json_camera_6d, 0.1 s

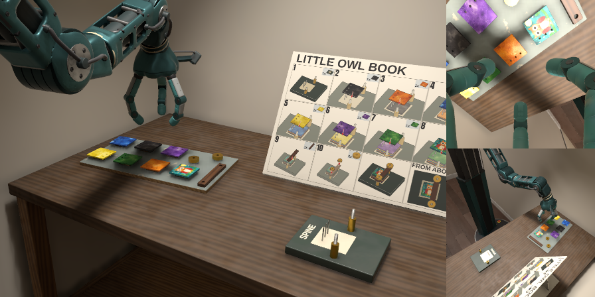R -142 -73 1025, -2 92 39, -5 39 -92, 66, tips 0 -41 153, 36 21 153, -36 21 153. Base. Camera 1330, 2 -92 -39
{"arm": {"position": [-0.142, -0.073, 1.025], "rotation": [0.998, 0.036, -0.043, -0.054, 0.389, -0.919], "gripper": 0.066, "thumb": [0.000, -0.041, 0.153], "index": [0.036, 0.021, 0.153], "middle": [-0.036, 0.021, 0.153]}, "base": [0.000, 0.000, 0.000]}

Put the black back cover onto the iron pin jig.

{"arm": {"position": [-0.143, -0.073, 1.024], "rotation": [0.998, 0.036, -0.043, -0.054, 0.389, -0.920], "gripper": 0.066, "thumb": [0.000, -0.041, 0.153], "index": [0.036, 0.021, 0.153], "middle": [-0.036, 0.021, 0.153]}, "base": [0.054, 0.001, 0.041]}
